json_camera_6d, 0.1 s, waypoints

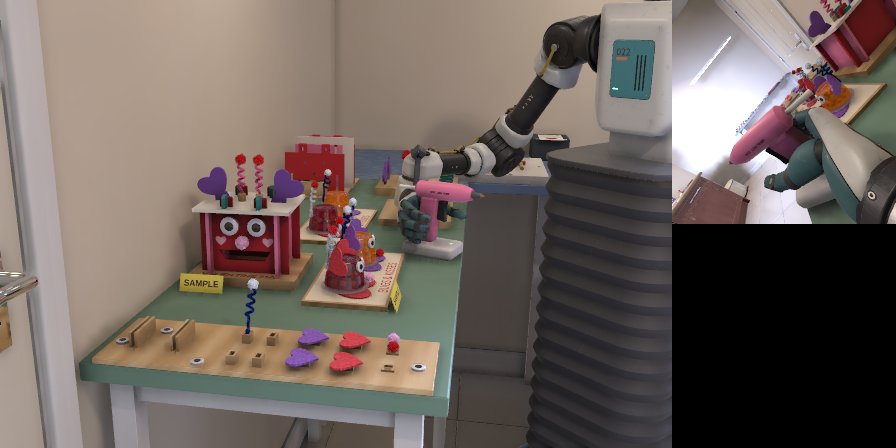R 203 -11 1376, 60 28 -75, -80 14 -59, 77, tips 15 0 125, 21 92 126, 4 93 125, -13 93 122, -28 94 107. Base. Camera 434, 0 -96 -27
{"arm": {"position": [0.203, -0.011, 1.376], "rotation": [0.063, -0.951, -0.302, -0.795, 0.135, -0.591], "gripper": 0.077, "thumb": [0.015, 0.000, 0.125], "index": [0.021, 0.092, 0.126], "middle": [0.004, 0.093, 0.125], "ring": [-0.013, 0.093, 0.122], "little": [-0.028, 0.094, 0.107]}, "base": [0.000, 0.000, 0.000]}

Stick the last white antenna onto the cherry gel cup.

{"arm": {"position": [0.213, -0.007, 1.365], "rotation": [0.069, -0.948, -0.312, -0.800, 0.135, -0.585], "gripper": 0.076, "thumb": [0.015, -0.001, 0.125], "index": [0.021, 0.093, 0.126], "middle": [0.005, 0.093, 0.125], "ring": [-0.013, 0.093, 0.122], "little": [-0.028, 0.094, 0.108]}, "base": [0.000, 0.000, 0.001]}
